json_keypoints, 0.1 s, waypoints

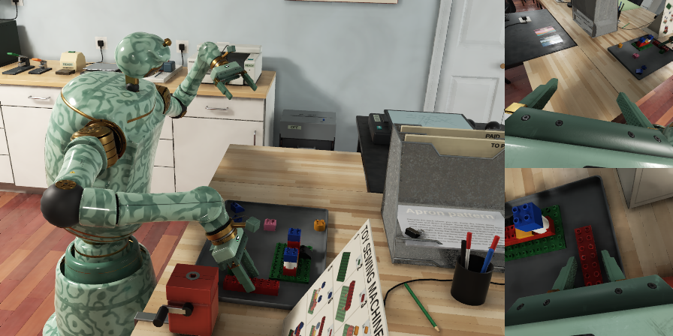R 562 -429 30, 50 -2 -87, -3 -100 0, 46. L 415 378 263, 67 -48 -56, -64 -76 -11, 110. Base. Camera 677 -1387 720, -11 91 -39, 99 13 2
{"right": {"points": [501.7, -426.9, 134.3, 562.9, -395.7, 30.4, 560.7, -462.1, 30.5]}, "left": {"points": [334.3, 436.3, 329.8, 374.0, 328.7, 255.7, 456.7, 428.1, 269.8]}, "base": [0.0, 0.0, 0.000]}

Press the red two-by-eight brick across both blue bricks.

{"right": {"points": [501.0, -427.9, 130.8, 562.9, -396.1, 27.5, 560.7, -462.5, 27.1]}, "left": {"points": [334.8, 436.7, 329.0, 374.5, 329.1, 255.1, 457.2, 428.4, 269.3]}}
